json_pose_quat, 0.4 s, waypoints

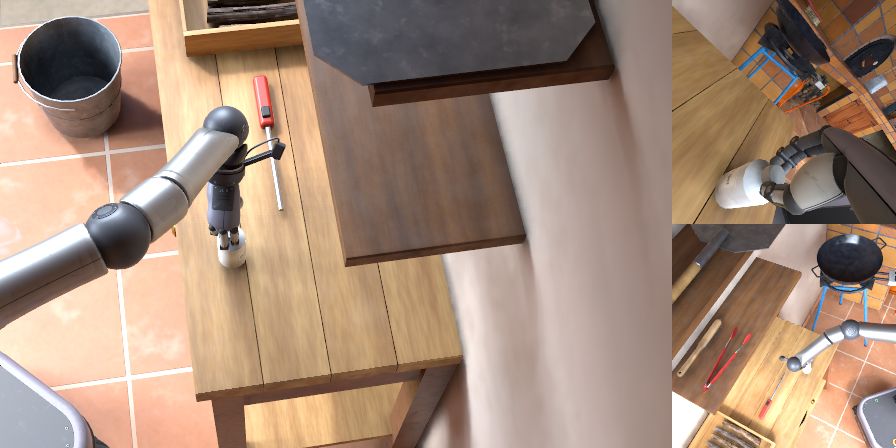R 517 -322 106, 0 0 -100, -85 -53 -1, 16, tips 13 24 104, 20 52 105, 5 53 105, -8 36 47. Camera -60 -825 1789, 37 20 -91, 58 -81 6
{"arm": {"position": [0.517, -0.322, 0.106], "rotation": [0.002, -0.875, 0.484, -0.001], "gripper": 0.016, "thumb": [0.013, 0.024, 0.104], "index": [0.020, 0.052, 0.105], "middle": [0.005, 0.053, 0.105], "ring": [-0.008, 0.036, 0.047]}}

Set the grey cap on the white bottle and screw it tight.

{"arm": {"position": [0.518, -0.322, 0.105], "rotation": [0.004, -0.875, 0.484, 0.000], "gripper": 0.027, "thumb": [0.013, 0.018, 0.104], "index": [0.020, 0.059, 0.105], "middle": [0.005, 0.060, 0.105], "ring": [-0.008, 0.035, 0.049]}}
